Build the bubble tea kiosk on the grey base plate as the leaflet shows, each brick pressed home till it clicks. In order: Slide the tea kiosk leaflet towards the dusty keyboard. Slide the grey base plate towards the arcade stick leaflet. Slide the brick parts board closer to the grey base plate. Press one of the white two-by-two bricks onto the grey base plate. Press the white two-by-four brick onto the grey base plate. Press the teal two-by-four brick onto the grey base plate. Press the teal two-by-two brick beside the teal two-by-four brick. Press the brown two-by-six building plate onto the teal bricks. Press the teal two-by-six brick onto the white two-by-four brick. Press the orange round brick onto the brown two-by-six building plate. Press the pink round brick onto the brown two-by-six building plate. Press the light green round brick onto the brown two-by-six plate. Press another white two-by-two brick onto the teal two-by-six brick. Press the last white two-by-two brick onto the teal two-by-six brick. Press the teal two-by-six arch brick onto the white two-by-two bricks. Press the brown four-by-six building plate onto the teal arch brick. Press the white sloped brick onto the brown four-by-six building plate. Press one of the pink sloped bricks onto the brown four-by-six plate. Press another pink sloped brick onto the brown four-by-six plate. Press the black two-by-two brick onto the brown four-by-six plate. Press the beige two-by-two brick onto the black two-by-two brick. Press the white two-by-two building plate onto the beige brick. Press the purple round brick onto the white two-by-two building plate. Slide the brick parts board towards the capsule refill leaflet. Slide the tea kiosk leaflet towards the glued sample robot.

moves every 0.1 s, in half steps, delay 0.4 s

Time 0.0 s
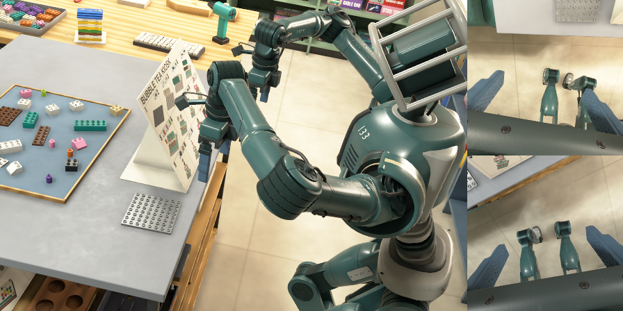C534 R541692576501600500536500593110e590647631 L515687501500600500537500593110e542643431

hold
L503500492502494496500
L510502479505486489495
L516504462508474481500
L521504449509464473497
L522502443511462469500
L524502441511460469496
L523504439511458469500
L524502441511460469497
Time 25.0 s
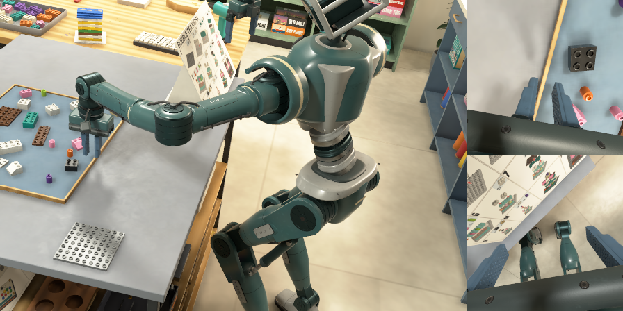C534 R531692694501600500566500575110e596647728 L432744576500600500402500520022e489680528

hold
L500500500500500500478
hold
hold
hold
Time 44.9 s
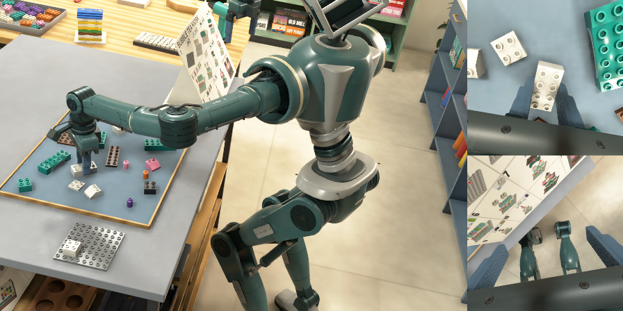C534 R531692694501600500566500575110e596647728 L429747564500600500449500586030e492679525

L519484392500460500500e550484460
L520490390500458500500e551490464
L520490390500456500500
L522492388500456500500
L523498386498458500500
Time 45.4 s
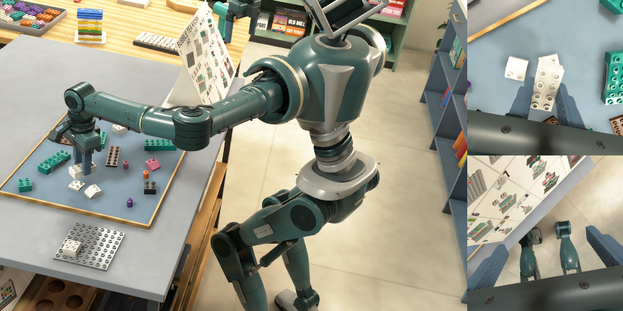C534 R531692694501600500566500575110e596647728 L432736547500600500430500572030e500675518

L520506390498458500500
L518516398500460500500
L513524421500470500500
L509528451500482500500
L503518478498492500500
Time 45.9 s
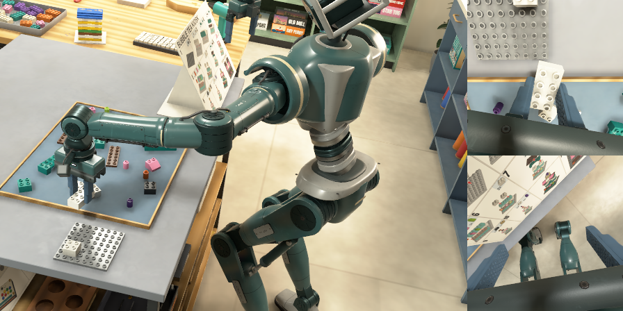C534 R531692694501600500566500575110e596647728 L438734516500600500407500538030e512671510

hold
hold
hold
hold
L502504502
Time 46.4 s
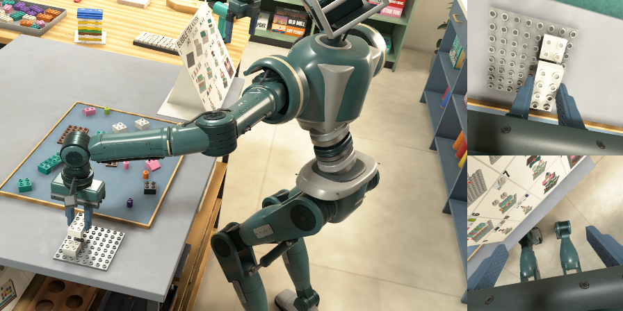C534 R531692694501600500566500575110e596647728 L440740500500600500402500518030e514671509

L502508502
L500514500
L500520500
L500520500
L500518498
L498514498
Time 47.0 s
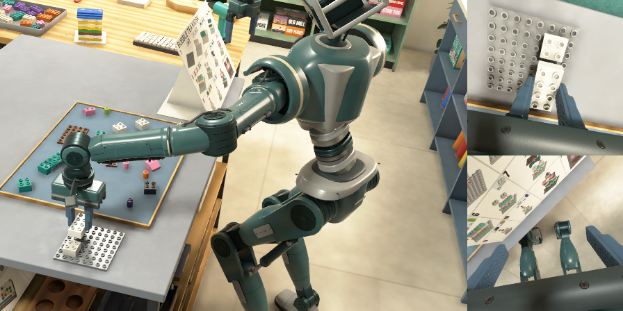C534 R531692694501600500566500575110e596647728 L440741501500600499402500518030e514671509

L498510500
L500508500
L500508500
hold
hold
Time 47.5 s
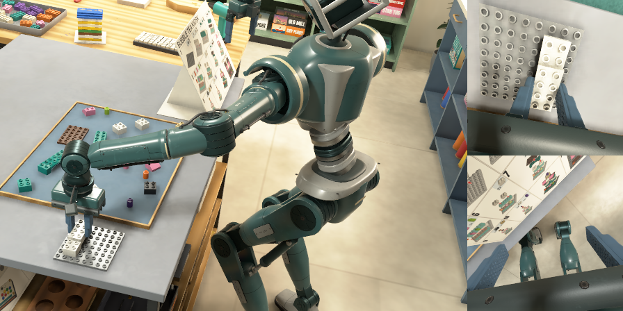C534 R531692694501600500566500575110e596647728 L440746500500600500402500518030e512672509

L500506500
L500512500
L500516500e498510500
L500520500
L500524500
L500528500
L500524500
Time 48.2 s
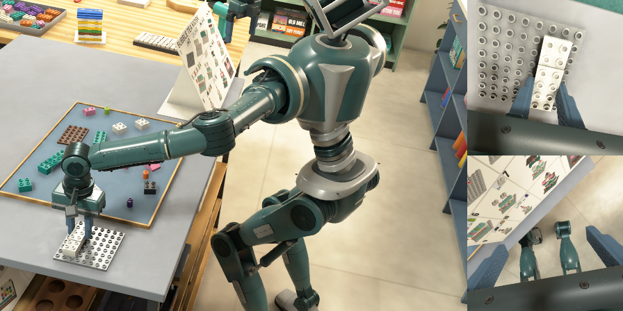C534 R531692694501600500566500575110e596647728 L440747500500600500402500518030e512672510

hold
hold
L500514500
L500504500500500498510
L500502500500500498508
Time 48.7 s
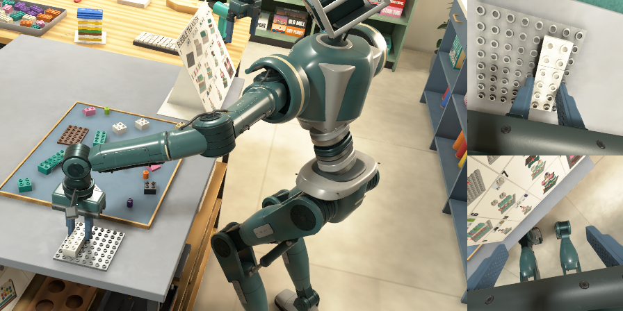C534 R532692694500600500566500575110e596647729 L440747500500600500402500518030e512673510

L500502500500500500500
hold
L500496500
L500478502
L500460510
L498458545500496500500
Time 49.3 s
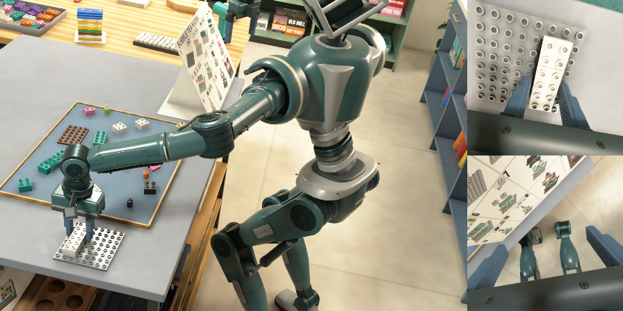C534 R531692694501600500566500575110e596647728 L440748500500600500402500518038e512673509

L493468580500494500503
L491480598500494500500
L491488609500492500500e484510507
L491492609500492500500e477512511
L490490610500494500500
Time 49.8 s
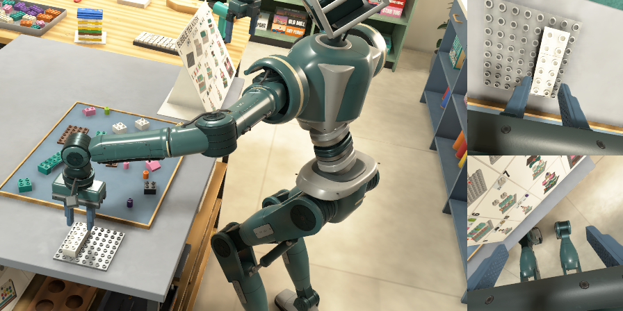C534 R531692694501600500566500575110e596647728 L440741505500600500401500517038e514671509

L492492611500494498500
L490492610502492498503
L490494610500492500500
L492496611500492500500
L492500611500492500500
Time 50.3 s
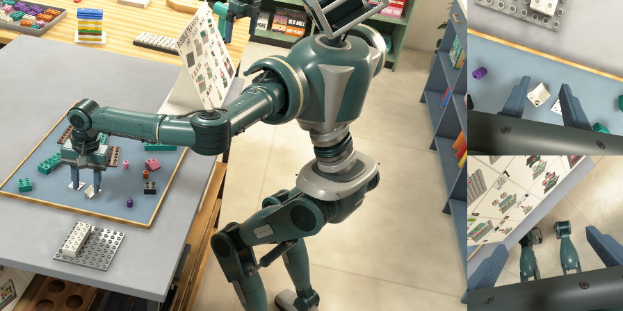C534 R531692694501600500566500575110e596647728 L438737534500600499401500510041e509672511

L490502612500494500500
L491506609500494500500
L491508609502492500500
L491510607502492500500e449516565
L492510601500494500500
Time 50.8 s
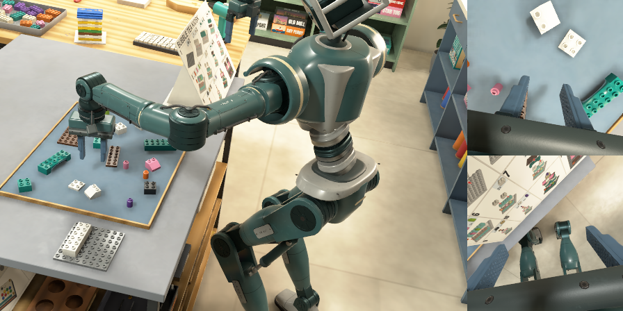C534 R531692694501600500566500575110e596647728 L436735565500600500400500503044e496677521

L493508578500496502500
L495508550
L497504524502498500500
hold
L500500500500500500500
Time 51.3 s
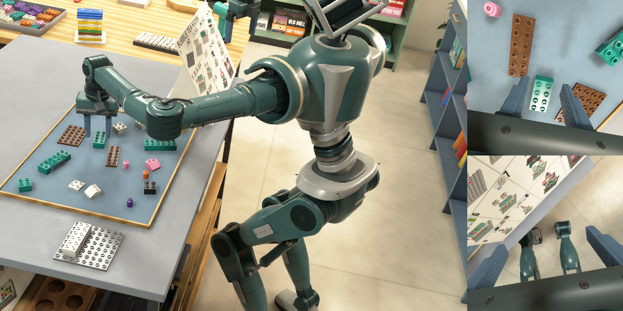C534 R531692694501600500566500575110e596647728 L433737595500600500400500496044e482682538

hold
L502504500
L502516500
L500530498
L500536498500502500500
L500532498
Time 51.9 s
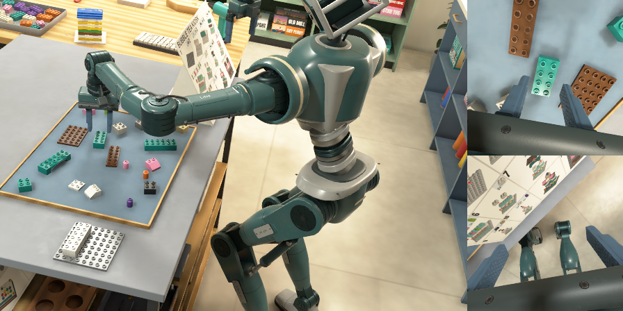C534 R531692694501600500566500575110e596647728 L433738602500600500400500494044e479684543

L500522500
L500514500
hold
hold
L500500500500500500475
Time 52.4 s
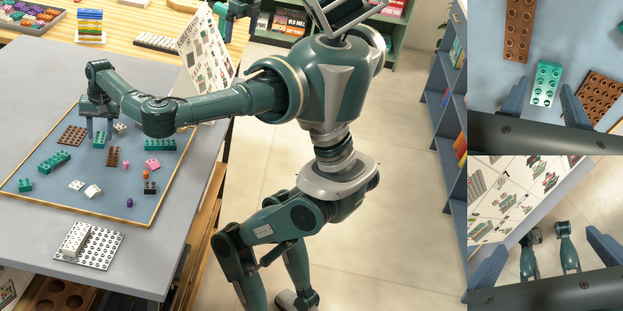C534 R531692694501600500566500575110e596647728 L433746602500600500400500495044e480685543

hold
hold
hold
hold
hold
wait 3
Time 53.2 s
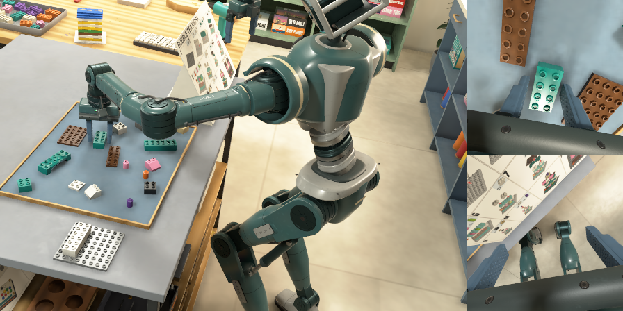C534 R531692694501600500566500575110e596647728 L433747602500600500400500495044e480686543

hold
L500476500
L501454494
L508452463500502500500
L515460430500504500500
L519470404500504500500
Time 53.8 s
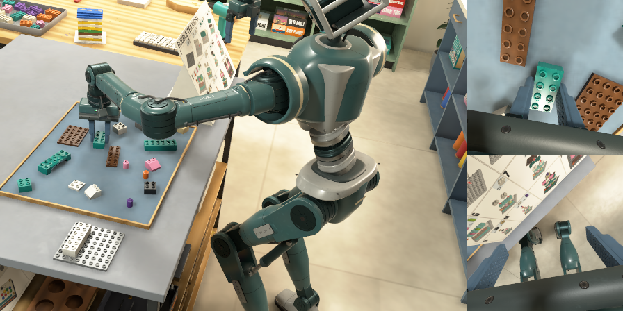C534 R531692694501600500566500575110e596647728 L433747602500600500400500495030e480686543

L521482394500506498500
L522490390500506498500
L522494390500506500500
L522498390500508500500
L522502390500508500500
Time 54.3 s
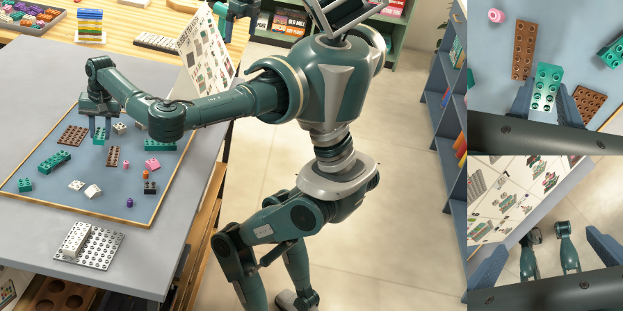C534 R531692694501600500566500575110e596647728 L436736588499600500400499498030e486681532

L522506390498506500500e562480458
L522508390498506500500e561484464
L522508390500506498500e558484470
L522510390500506498500e550486476
L522512390500506500500e547490480
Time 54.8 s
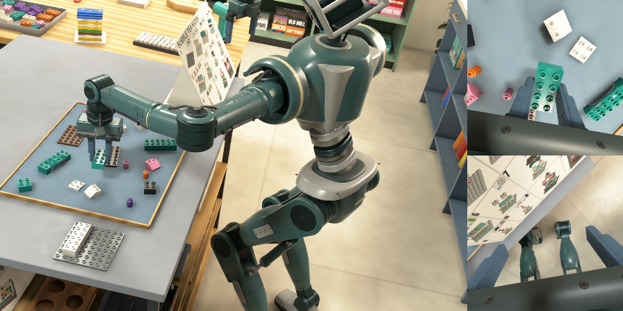C534 R531692694501600500566500575110e596647728 L442735557500600500400500505030e504673515

L522512390500506500500
L522510390500506500500
L522512390498506500500
L522512390500506502500
L520512398500506502500e516510493
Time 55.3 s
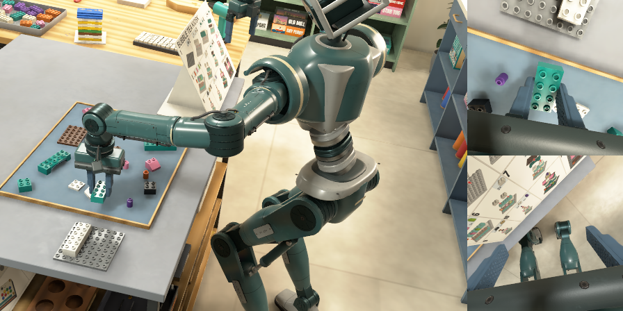C534 R531692694501600500566500575110e596647728 L448738526500600500401500511030e519669507

L515520421500506500500e507514497
L511526451498504500500e496510499
L505516479e498504500
L501504494e498502500
hold
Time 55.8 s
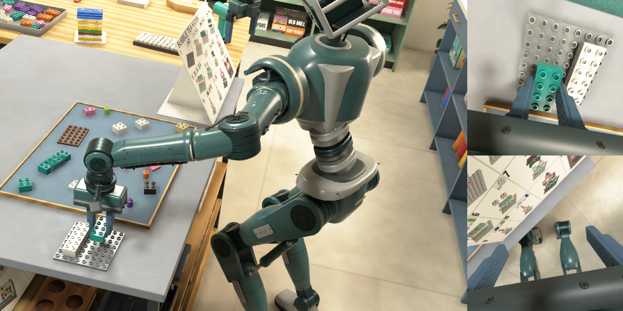C534 R531692694501600500566500575110e596647728 L453741496500600501401500516030e526669504

hold
hold
L500500500
L500502500
L498504500
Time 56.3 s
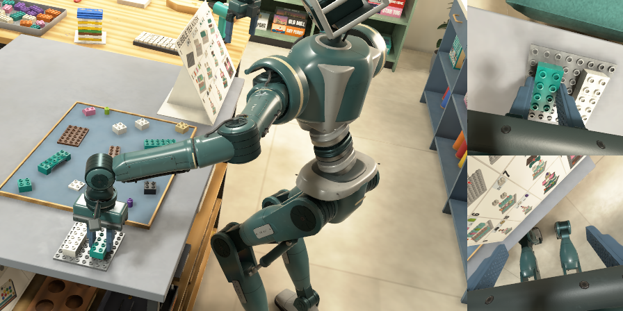C534 R531692694501600500566500575110e596647728 L455744489500600500402500518030e526670504

L498506500
L500508500500502500500
L500508500
L500508502
L500506500
L500502500
hold
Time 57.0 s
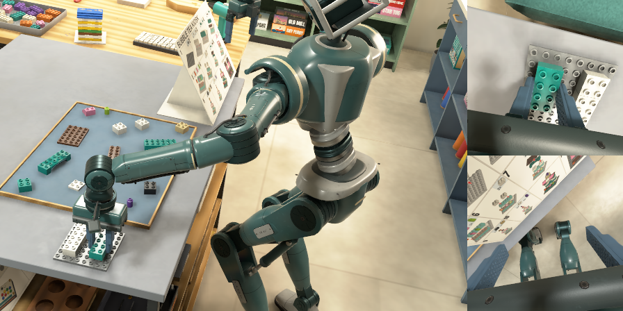C534 R531692694501600500566500575110e596647728 L454746489500600500402500519030e526671504

hold
L500506500
L500510500
L500514500
L500518500
L500522500
L500526500
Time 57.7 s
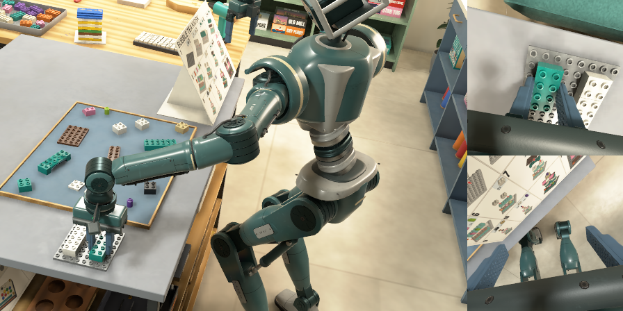C534 R531692694501600500566500575110e596647728 L454747489500600500402500519030e525671504

L500524500
hold
hold
L500512500
L500502500500500498510
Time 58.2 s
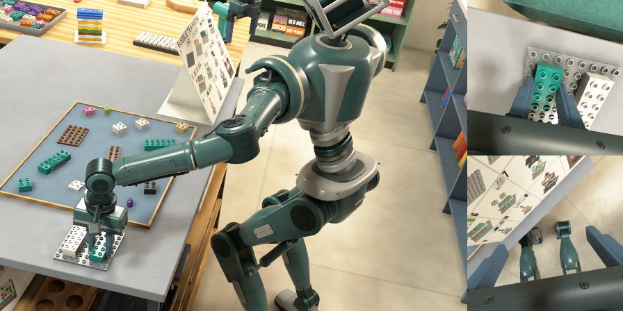C534 R532692694500600500566500575110e596647728 L454748489499600499402499519030e525671504

L500500500500500498508
hold
hold
L500496500
L500476500
L495456505500494500500
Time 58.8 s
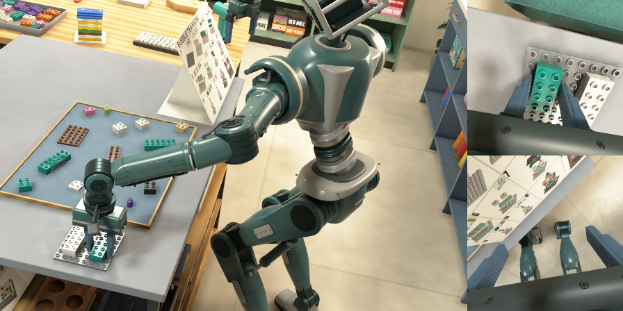C534 R531692694501600500566500575110e596647728 L454748489500600500402500519038e525671504

L476458524504472501500
L454472543506450499503e467506511
L439482554508438500500e451512516
L436488558508432502503e451508518
L439490556508432502500e455510519
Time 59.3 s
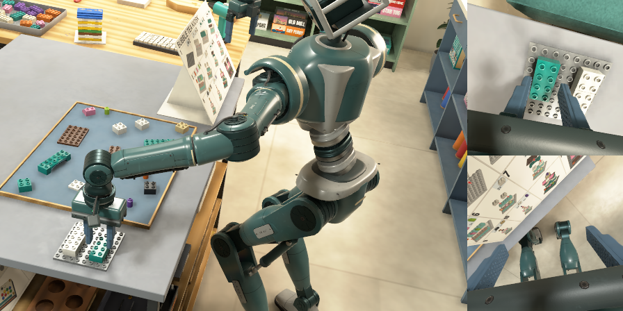C534 R531692694501600500566500575110e596647728 L453741491500600500401500514038e525669504

L436490558507432504500e459512520
L434492557505432505500
L435492555505432505503
L435492555505432507500
L435492555505432507500
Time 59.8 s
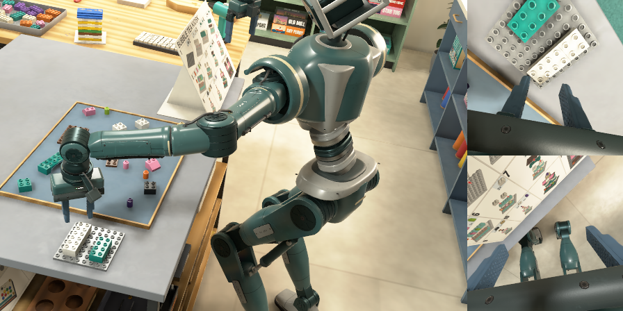C534 R531692694501600500566500575110e596647728 L437737506497600507411500454042e514671509

L435496553504430509500
L435500553502432509500
L435504553500432508500
L436510551500430508500
L438514550498432508500
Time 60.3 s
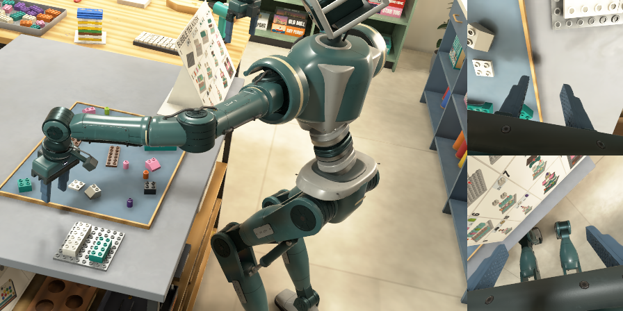C534 R531692694501600500566500575110e596647728 L419735522486599507457500410045e502674515

L443514545498438508500
L455510535498454508500
L473506523499470506500
L488502510500484502500
hold
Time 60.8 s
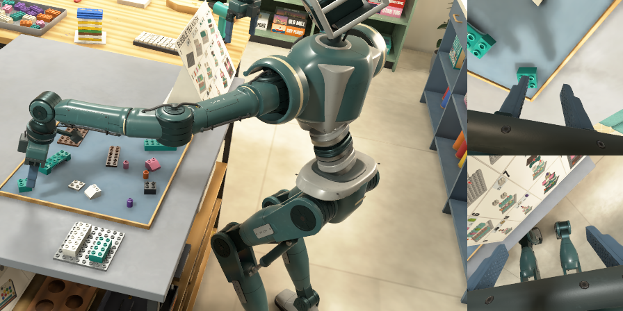C534 R531692694501600500566500575110e596647728 L401737536478597495521500402045e489680528

hold
L500500500
L500502500
L498514502498502500500
L496528501
L496534501
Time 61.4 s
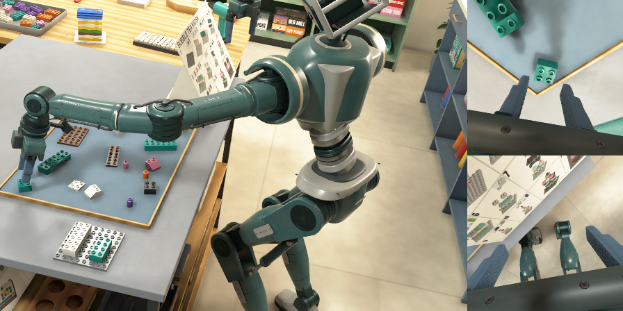C534 R531692694501600500566500575110e596647728 L396738540476597490540500408045e483682536

L498532500
L500522500
L500512500
hold
L500502500
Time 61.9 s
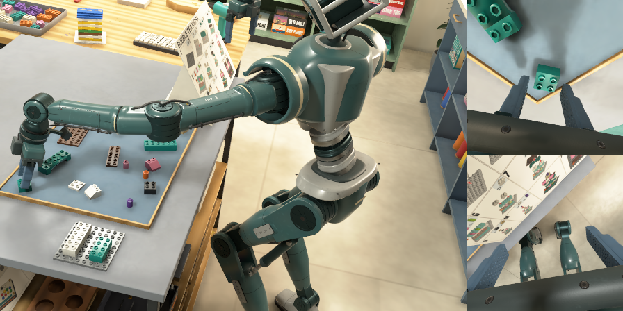C534 R531692694501600500566500575110e596647728 L395744541477597489539500408045e482684537

L500500500500500500474
hold
hold
hold
hold
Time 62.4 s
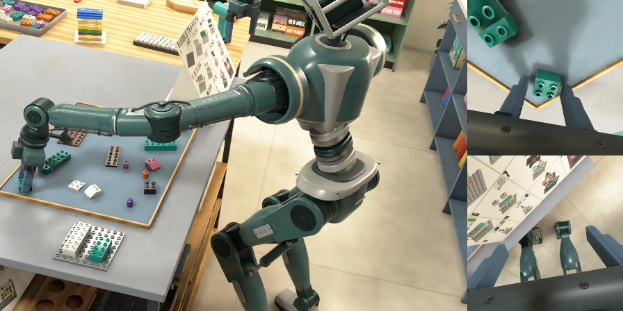C534 R531692694501600500566500575110e596647728 L395746540477597490539500408045e482685538

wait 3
L500478500
L505456497500506500500
L523452487502524500500
L543464472502544500500
L557478463500560500500
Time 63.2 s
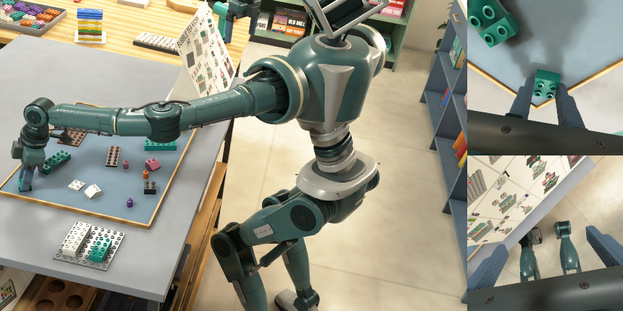C534 R531692694501600500566500575110e596647728 L395746540477597490539500408030e482685538

L564486461500568500500
L566490459502568500500e563472438
L566490459502570498500e562480450
L568492460502570498500
L568492460500568498500
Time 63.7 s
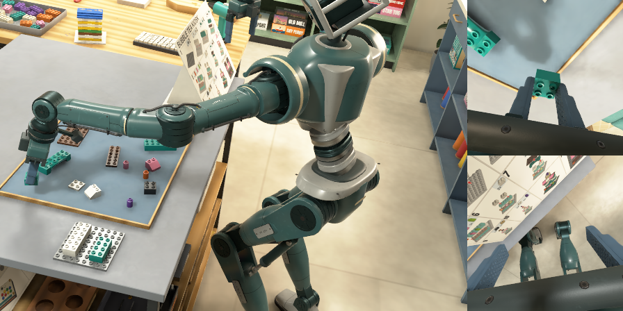C534 R531692694501600500566500575110e596647728 L403736535474597497510499400030e492679525

L568492460500568500500
L571492458500570500500
L571494458500570500500
L571498458500570498500
L571504458500570498500e536508485
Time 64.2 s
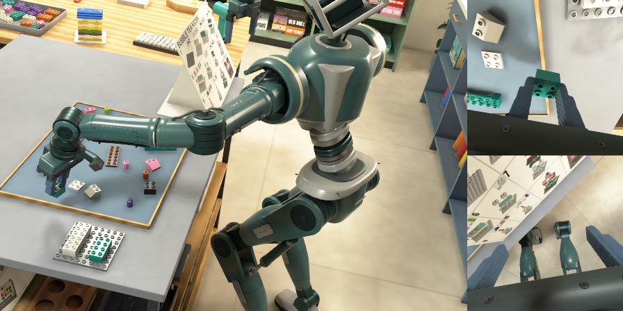C534 R531692694501600500566500575110e596647728 L422734524478597513447500415030e509672511

L569508458502570500500
L569514456500568500500
L567516457500564500500
L550522468500550498500
L531528478500532498500
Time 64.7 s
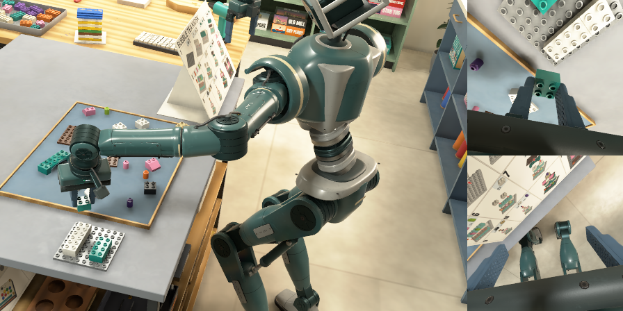C534 R531692694501600500566500575110e596647729 L441733512491597524406500466030e521671506

L514518491500516500500
hold
L500500500
hold
hold
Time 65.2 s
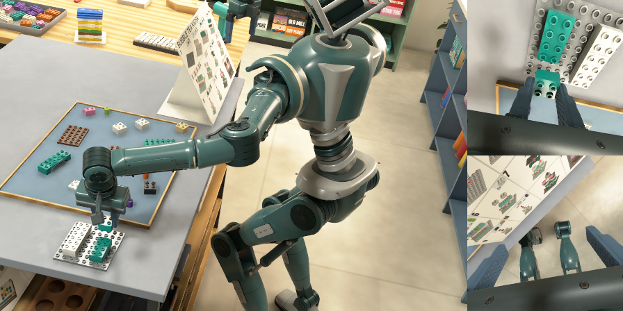C534 R531692694501600500566500575110e596647729 L456738502505596526401500517030e526672504

L500502502498500500500
L501506504498498502500
L501514504
L500522500
L498522498
L498518498
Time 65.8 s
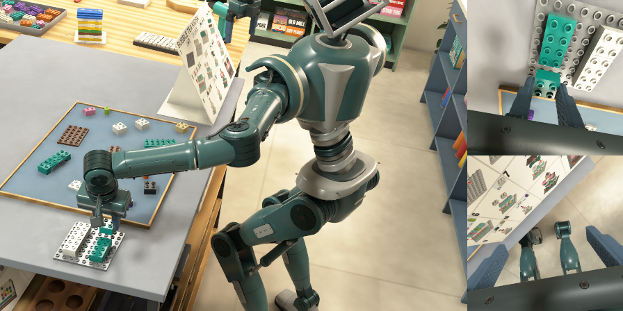C534 R531692694501600500566500575110e596647729 L457739502505597525402500519030e527672504

L500514500
L500510500
L500508500
L500508500
L500510500
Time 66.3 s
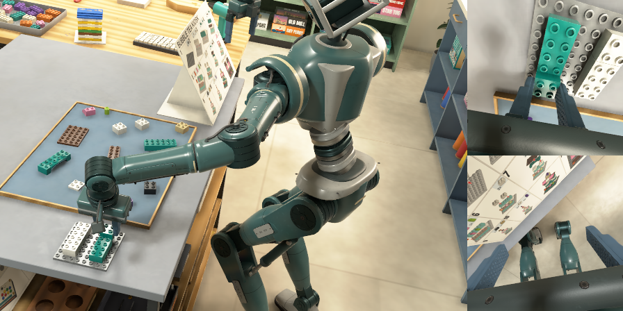C534 R531692694501600500566500575110e596647729 L457744502504597525402499518030e526673504

L500512500
L500518500
L500520500e496514499
L500518500
hold
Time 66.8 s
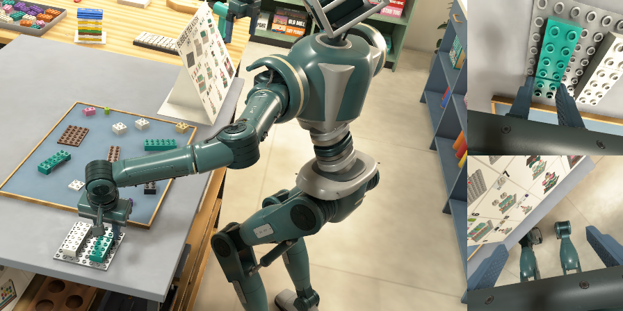C534 R531692694501600500566500575110e596647729 L457746502504597525402499518030e526674504

hold
L500510500
L500502500498500498510
L500502500498500498508
hold
hold
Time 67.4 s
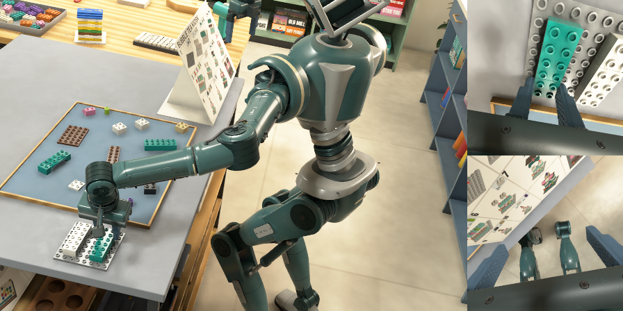C534 R532692694501600500566500575110e596647729 L457747502504597525402499518030e526675504

L500494500
L500478502
L498460508500500502503
L494456538496498501500
L489460571494494501504
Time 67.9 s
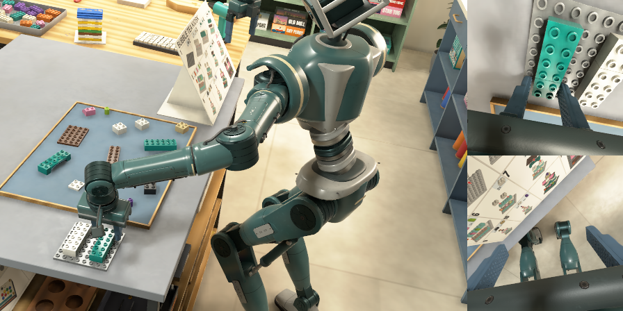C534 R531692694501600500566500575110e596647729 L457747502505597524402500518038e526675504

L486472593492492500500
L486484601492492500500e489496504
L484494609492492500500
L483498607492490500500
L483502605492490500500
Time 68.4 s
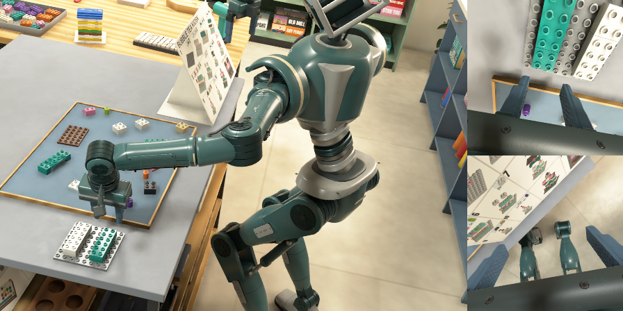C534 R531692694501600500566500575110e596647729 L455738511503598522401500516044e528671503

L483508607490492500500
L483510607489492502500
L485510607491490502500
L485512605492490500500
L484512603492492500500
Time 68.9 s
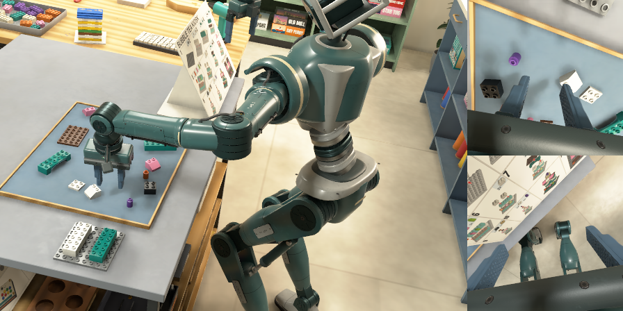C534 R531692694501600500566500575110e596647728 L452736540501599514400500507044e520670506

L485510599492492500500
L487508587492492498500
L492508566494494499500
L495506540
L498502518
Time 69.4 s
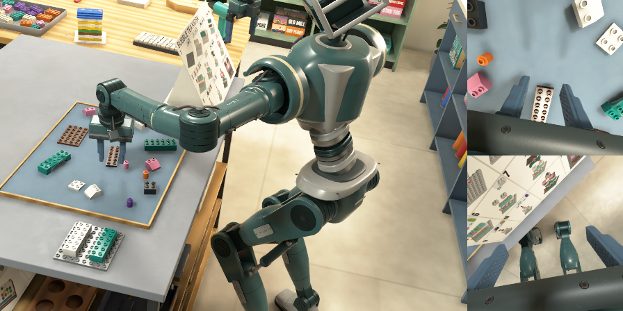C534 R531692694501600500566500575110e596647728 L447739570500600504400500499044e502674516

L499500504
hold
hold
L502516500
L504530501
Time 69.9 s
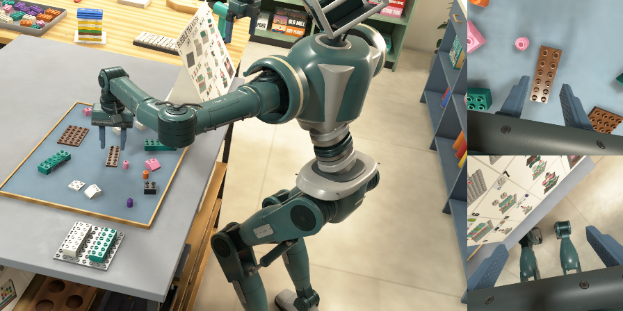C534 R531692694501600500566500575110e596647728 L446741585500600500400500495044e491679526

L502534500
L500532500
L500522498
L500512500
hold
hold
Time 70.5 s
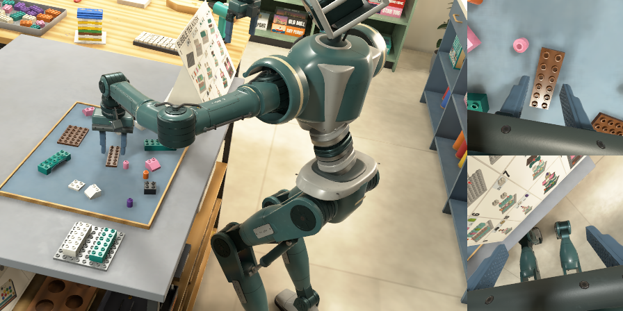C534 R531692694501600500566500575110e596647728 L446746585500600500400500495044e491680526

L500500500500500500475
hold
hold
hold
hold
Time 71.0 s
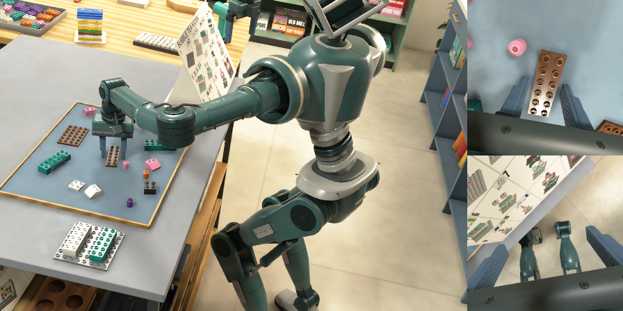C534 R531692694501600500566500575110e596647728 L446749585500600500400500495044e491680526

hold
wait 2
L500478498
L502456492
L505452460500504500500
L508460424500506500500
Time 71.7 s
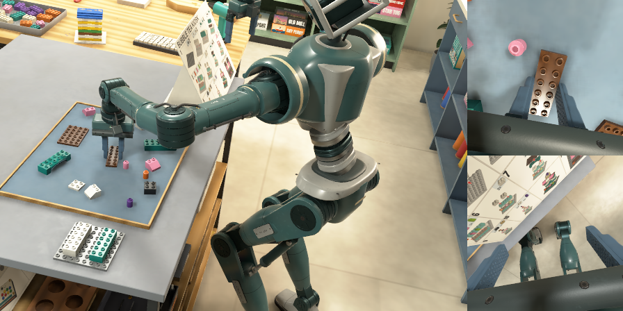C534 R531692694501600500566500575110e596647728 L446749585500600500400500495031e491680526

L511474400500506500500e559476447
L514484390500508500500
L512488386500508500500
L513490384498508498500
L512490386500510498500
